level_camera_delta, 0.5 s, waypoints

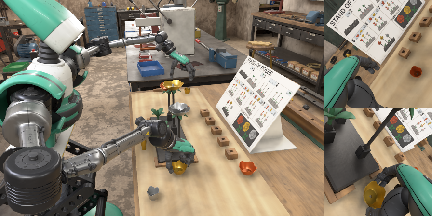R 35 558 693, 0 100 0, 80 0 60, 51, tips 15 14 124, 23 81 126, 6 79 125, -10 40 64, -21 39 58. L 82 433 1234, 0 100 0, -96 0 29, 87, tips 15 4 124, 24 -98 125, 6 -98 125, -10 -40 66, -21 -39 60. Base. Camera 598, -2 44 90, 100 4 0

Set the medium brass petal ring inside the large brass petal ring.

R500492500500500500484t500506500i500497499m500496499r500500496l500501496 L500500500500500500501t500500500i500500500m500500500r500500500l500500500 B500500500
